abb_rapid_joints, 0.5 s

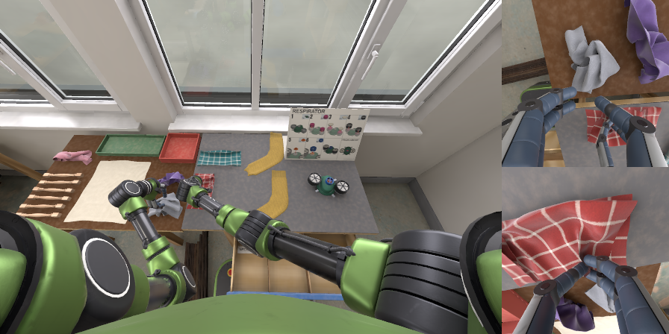R joints -56 35 44 -39 -55 -94, 484 291 790, 4 22 -97, -99 16 0, 0, tips 0 -4 146, 12 6 147, -12 6 147. L joints 38 -5 112 30 -79 133, 424 417 862, 0 0 -100, 98 -20 0, 26, tips 0 22 145, 12 -21 147, -12 -21 147. Torso joints 659. Base. Head 0 57. Camera 103 4 1651, 54 0 -84, 0 -100 0
T_ROB_R: MoveAbsJ [-55.6,34.8,43.6,-38.6,-55.2,-94.3], vmax, fine, tool0;
T_ROB_R: g_MoveTo 0.0;
T_ROB_R: Set_thumb [0.0,-4.3,146.1];
T_ROB_R: Set_index [11.5,6.3,147.0];
T_ROB_R: Set_middle [-11.5,5.8,147.3];
T_ROB_L: MoveAbsJ [37.5,-5.1,112.0,29.6,-79.3,132.8], vmax, fine, tool0;
T_ROB_L: g_MoveTo 26.4;
T_ROB_L: Set_thumb [0.0,22.3,145.3];
T_ROB_L: Set_index [11.5,-21.2,146.7];
T_ROB_L: Set_middle [-11.5,-21.2,146.7];
Set_torso [658.6];
Set_base [0.0,0.0,0.0];
Set_head [0.1,57.2];

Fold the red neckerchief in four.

T_ROB_R: MoveAbsJ [-52.5,22.8,70.4,-29.8,-59.5,-105.1], vmax, fine, tool0;
T_ROB_R: Set_thumb [0.0,18.9,132.5];
T_ROB_R: Set_index [11.5,-11.3,138.3];
T_ROB_R: Set_middle [-11.5,-12.8,137.7];
T_ROB_L: g_MoveTo 26.3;
T_ROB_L: Set_thumb [0.0,22.5,145.9];
T_ROB_L: Set_index [11.5,-20.8,146.1];
T_ROB_L: Set_middle [-11.5,-21.4,146.2];
Set_base [0.0,-0.1,0.0];
